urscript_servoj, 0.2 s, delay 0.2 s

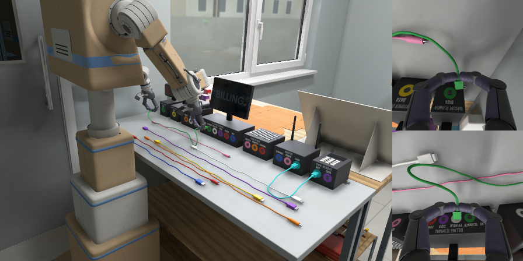R joints 35 3 -43 68 -62 -75 22, 427 -114 863, 26 -6 -96, 20 98 -1, 0, tips 0 -10 130, 0 7 131. L joints 15 13 -2 79 -42 -75 -37, 435 317 840, 25 5 -97, -19 98 0, 1, tips 0 10 130, 0 -7 130. Torso joints 645. Base. Camera -465 -1119 1373, 61 71 -36, 76 -65 2
servoj([0.6106, 0.0584, -0.7455, 1.1907, -1.0844, -1.3166, 0.3836]) # right
rq_move(254) # right
set_thumb([0.000, -0.010, 0.130]) # right
set_index([0.000, 0.007, 0.131]) # right
servoj([0.2583, 0.2204, -0.0366, 1.3868, -0.7284, -1.3148, -0.6393]) # left
rq_move(254) # left
set_thumb([0.000, 0.010, 0.130]) # left
set_index([0.000, -0.007, 0.130]) # left
set_torso([0.645])
set_base([0.000, 0.000, 0.0000])

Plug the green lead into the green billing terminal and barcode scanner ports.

servoj([0.7119, 0.0340, -0.9659, 0.9886, -0.8636, -1.0682, 0.1470]) # right
rq_move(255) # right
set_thumb([0.000, -0.005, 0.128]) # right
set_index([0.000, -0.001, 0.126]) # right
servoj([0.2948, 0.2498, -0.0419, 1.3094, -0.8078, -1.2287, -0.7434]) # left
rq_move(255) # left
set_thumb([0.000, 0.005, 0.127]) # left
set_index([0.000, 0.000, 0.126]) # left
